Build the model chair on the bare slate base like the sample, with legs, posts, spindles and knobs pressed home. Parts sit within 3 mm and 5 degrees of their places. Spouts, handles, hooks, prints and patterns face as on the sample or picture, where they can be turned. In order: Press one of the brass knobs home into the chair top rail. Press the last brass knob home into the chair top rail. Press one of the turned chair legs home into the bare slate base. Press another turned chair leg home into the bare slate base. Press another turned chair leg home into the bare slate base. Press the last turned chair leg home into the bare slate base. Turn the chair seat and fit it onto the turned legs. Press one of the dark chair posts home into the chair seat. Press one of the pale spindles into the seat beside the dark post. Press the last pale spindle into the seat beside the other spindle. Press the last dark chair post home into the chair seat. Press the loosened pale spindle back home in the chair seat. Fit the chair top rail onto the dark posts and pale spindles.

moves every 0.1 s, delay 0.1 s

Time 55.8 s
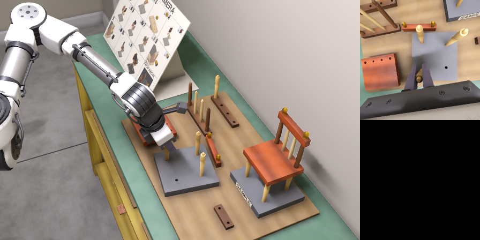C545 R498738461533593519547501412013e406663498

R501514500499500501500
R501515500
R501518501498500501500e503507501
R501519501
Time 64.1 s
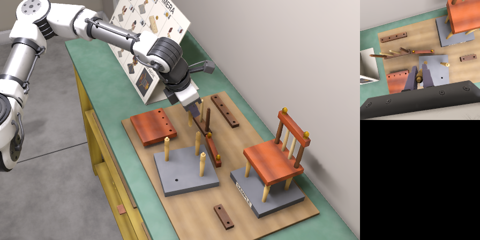C545 R514710466534593517542501409013e413656496

R484526454500506500500
R487535462500505500500
R491541473499505500500e513513501
R495540483499504500500
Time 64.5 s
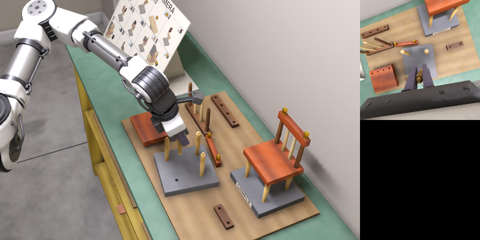C545 R507720447535593514534501406013e417658495

R498533493
R499523497500501500500
R500512500
R500504500
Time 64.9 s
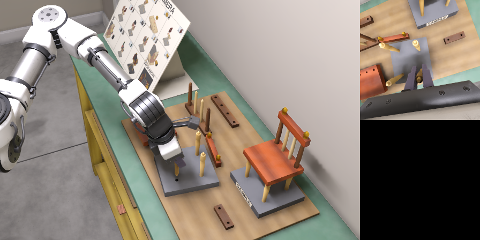C545 R506733443535593512531501405013e420664496

hold
hold
R501503500
R501506500
R501507500
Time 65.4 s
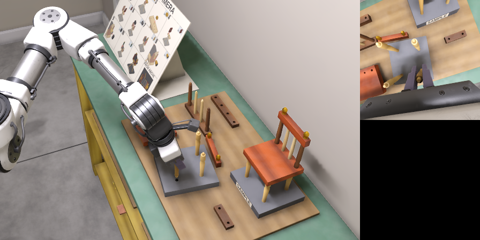C545 R506735443535593512531501405013e421665496

R501506500
R500505499
R500505499
R500505500
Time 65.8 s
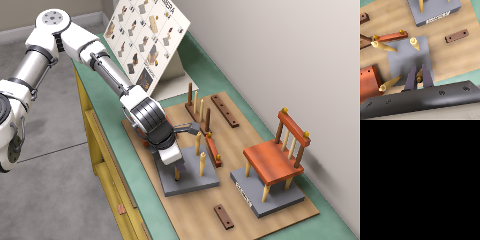C545 R506737442535593512531501405013e421666497

R500506500
R500508500
R500511501
R501514501499500501500e502503500
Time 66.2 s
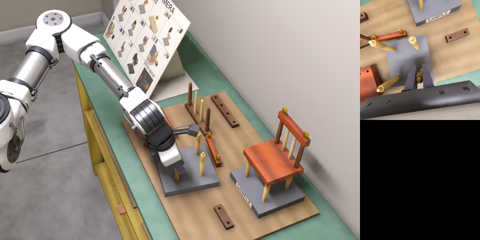C545 R506739442535593512531501405013e422667497

R501515500499500501500e503504500
R502516500
hold
R501514501499500501500
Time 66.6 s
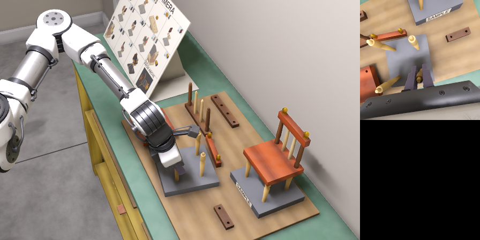C545 R506740442535593512530501405013e423667497

hold
R501512500
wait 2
R500508500500500500500
R500504500500500499500
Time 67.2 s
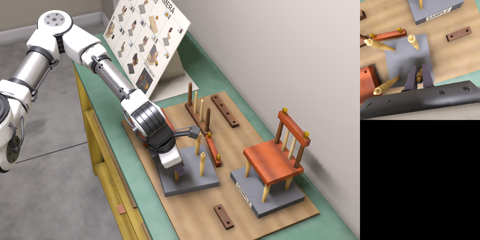C545 R506740442535593512530501405013e423667497

R500501500
R500500500499500500510
R500499500500500500508
hold
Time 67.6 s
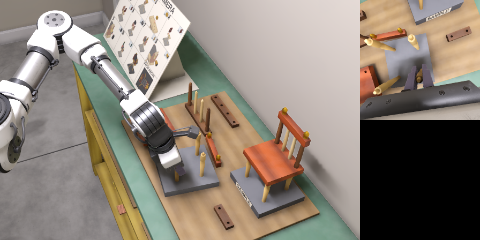C545 R506740442535593512530501405013e422668497

hold
hold
hold
hold
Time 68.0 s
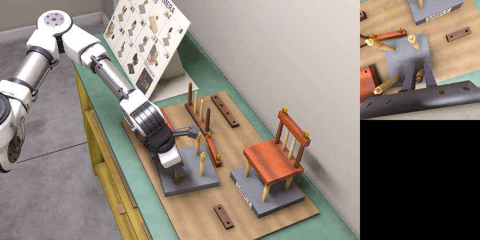C545 R506740442535593512530501405021e422667497

hold
R500490500
R500478500
R500466500e493481497
R500461501e492479496
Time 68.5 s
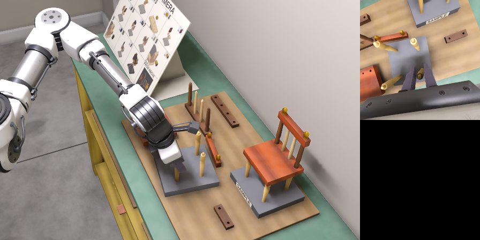C545 R506734442535593512530501405021e421665497

R499463502e491481497
R498471505499500501500e491487498
R495483514499499502500
R491492525499499503540
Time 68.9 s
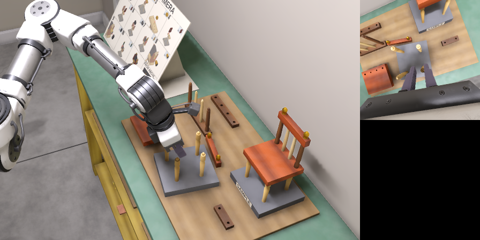C545 R506721444535593511530500405021e418658495

R485498538498498505540
R481502547498497507540e465506505
R479505552497497509540e467506503
R478507553497497510540e470506502
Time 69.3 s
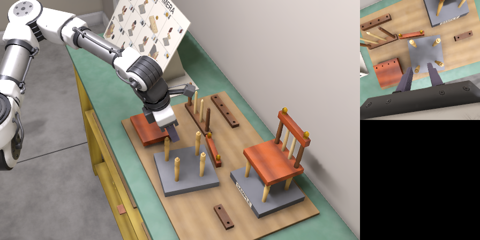C545 R499720460527596510533500406045e406660497

R478511553496496510540e475509502
R478515552496496510533e480511502
R479522549496496510500e486512502
R481529544497497510500e493513502
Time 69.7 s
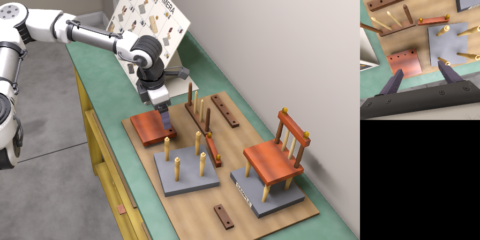C545 R490725481513599505538500407094e395663498

R486536534497497508500e498516503
R490539523498497506500e501519504
R494535512499498505500e506515503
R498526505499499503500
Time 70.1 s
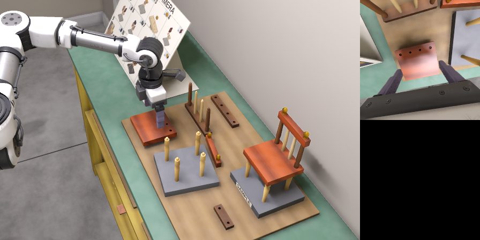C545 R484739493502600501542500409094e393670499

R500514501
R500505500
hold
hold
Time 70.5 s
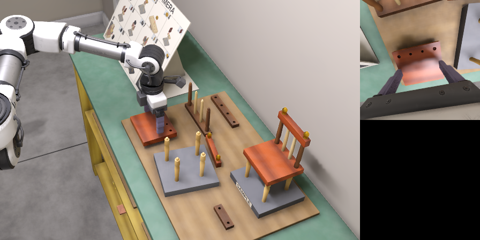C545 R484745494500600500542500409094e395673500

hold
R499503500500500501500
R498507500
R499510500
R500510500
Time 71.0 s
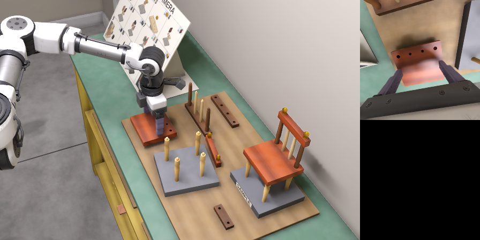C545 R483747494500600500542501409094e395674500

R500508499
R499507499500501500500
R499507499500507500500
R498507499500514501500
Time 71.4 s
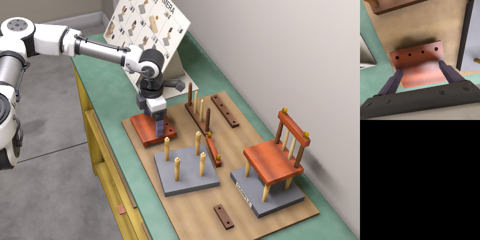C545 R484748494500600501542500409094e395675500

R497508500500519501500e499500500
R497508499500523500500
R496507501500527500500
R496507499500529500500
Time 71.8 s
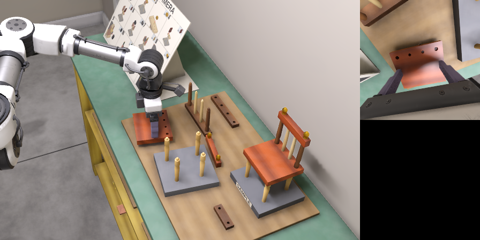C545 R483748493500600501516501401094e394675500

R497507499500531501500
R496507499500532501500e498502500
R496507500500533500500e496502500
R496507500500533500500e495503500
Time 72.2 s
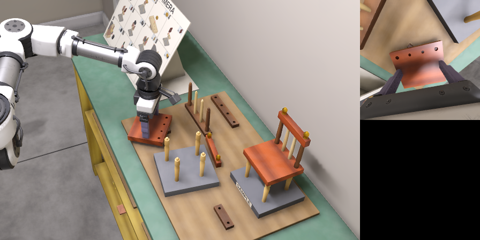C545 R481748493500600501473500404094e393676500

R497507499500533500500e497504500
R497507498500533501500e498503500
R496507499500532500500e496504500
R496507499500530500500e495504500
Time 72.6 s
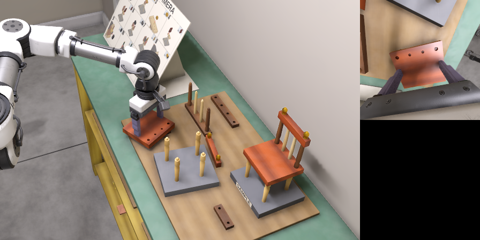C545 R480748492500600501434500425094e392676500

R496507499500528500500e496504500
R497507498500525501500e498502500
R497507500500522500500e497503500
R497507499500518500500e497504500
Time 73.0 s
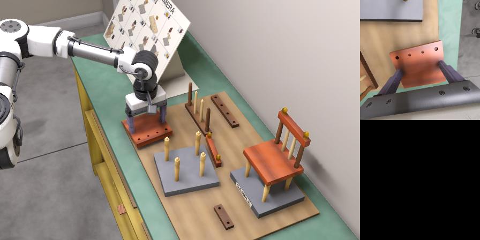C545 R479748492500600501411500454094e390676500

R498507500500512500500e498504500
Re499503500
hold
hold
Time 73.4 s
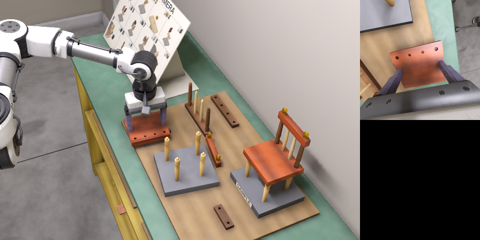C545 R479748492500600500406500467094e390677500

hold
R499499501
R499490501500500500460
R500482501500500500460
R500479500500500500460
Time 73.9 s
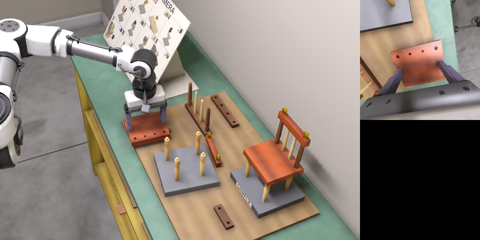C545 R478746492500600500406500466094e389676500

R500486500
R500495500500500500460
R500500500500500500460
R500501500500500500466
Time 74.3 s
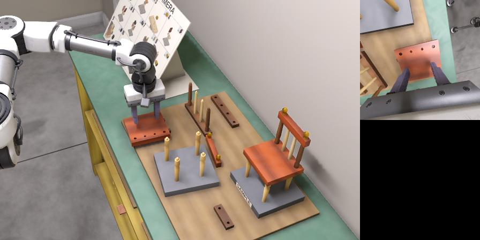C545 R478741492500600500406500467048e389674499

hold
hold
R500500500
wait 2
B496500500
B486500500
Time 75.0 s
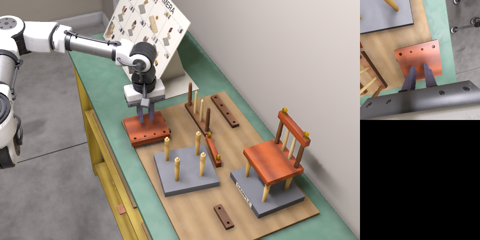C545 R478741492500600500406500467021e389674499

B471501500
B457501500
B445501500
B438501500
